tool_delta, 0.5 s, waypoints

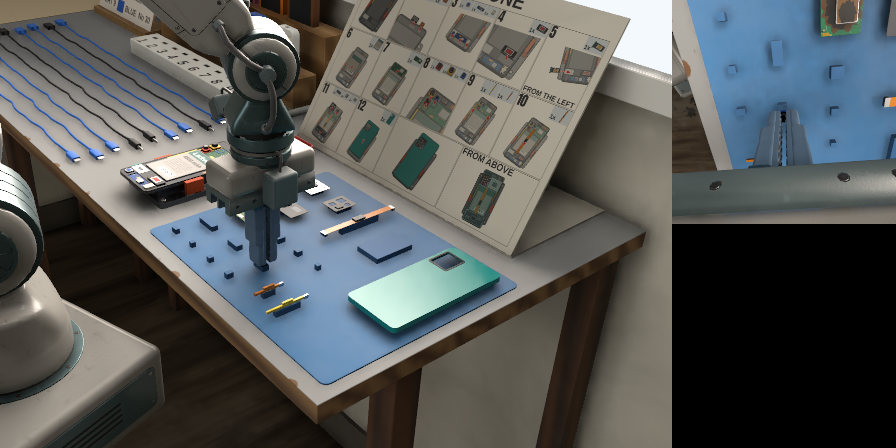R -66 484 763, 0 100 0, 77 -1 63, 4. Camera 509, 2 50 86, 100 -3 0

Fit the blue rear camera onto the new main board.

R519507475500500501496
